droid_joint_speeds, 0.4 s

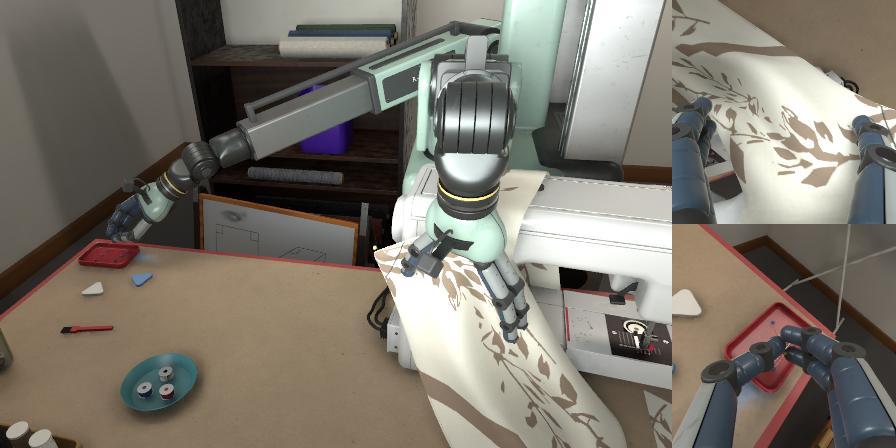R joints -40 78 265 -27 -28 98, 741 345 53, 73 34 -59, 61 -72 34, 0, tips 0 -7 145, 12 5 145, -12 7 146. L joints 90 101 72 -1 -114 60, 43 601 193, -2 -22 -97, 87 -48 9, 126, tips 0 75 145, 12 -74 147, -12 -74 147. Torso joints 589. Camera 60 1096 573, 23 -84 -50, -97 -24 -4

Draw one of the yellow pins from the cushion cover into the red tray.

[0.00, -0.05, 0.008, -0.05, 0.04, 0.06, 1.00, 0.000, 0.000, 0.000, 0.000, 0.000, 0.000, 0.000, 0.000, 0.000, 0.00, 0.00, 0.001, 0.00, 0.00, 0.00, 0.00, 0.000, -0.002, 0.002, 0.000, 0.000, 0.000, 0.000, 0.000, 0.000, 0.000]
